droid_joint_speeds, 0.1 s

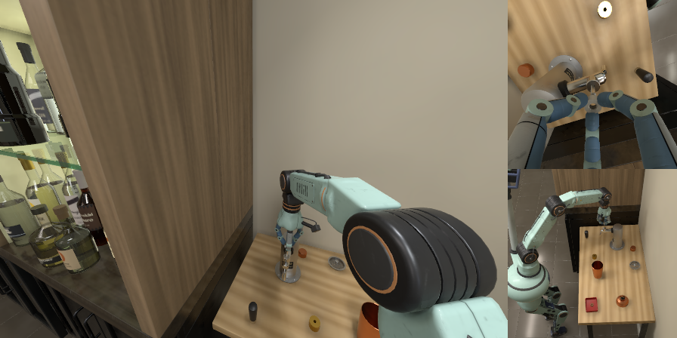R joints -7 27 71 -1 74 -100, 555 66 255, -1 0 -100, -30 95 0, 16, tips 0 -15 146, 14 8 146, -15 8 146. Torso joints 258. Camera 67 207 727, 94 -3 -34, -3 -100 0

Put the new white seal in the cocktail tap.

[0.00, 0.01, 0.04, 0.00, -0.05, 0.00, 1.00, 0.000, 0.000, 0.000, 0.000, 0.000, 0.000, 0.000, 0.000, 0.000, 0.000]
